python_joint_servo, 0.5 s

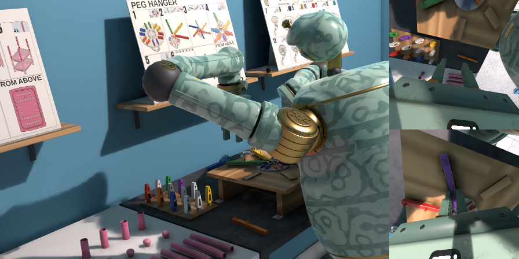R joints 113 30 -91 141 128 -105 -67, 330 -93 114, 1 0 -100, -50 87 0, 11. L joints 138 36 -95 124 152 -105 29, 393 116 234, 1 0 -100, -100 2 -1, 36. Torso joints 186. Base. Camera -502 1168 610, 68 -69 -24, -72 -69 -9
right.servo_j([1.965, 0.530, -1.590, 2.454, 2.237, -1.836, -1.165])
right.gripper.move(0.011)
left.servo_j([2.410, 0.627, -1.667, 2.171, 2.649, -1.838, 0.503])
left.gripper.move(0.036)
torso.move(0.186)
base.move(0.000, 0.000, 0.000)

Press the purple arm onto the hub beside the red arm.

right.servo_j([1.941, 0.537, -1.598, 2.454, 2.205, -1.830, -1.174])
right.gripper.move(0.000)
left.servo_j([2.411, 0.627, -1.667, 2.168, 2.652, -1.840, 0.501])
torso.move(0.185)
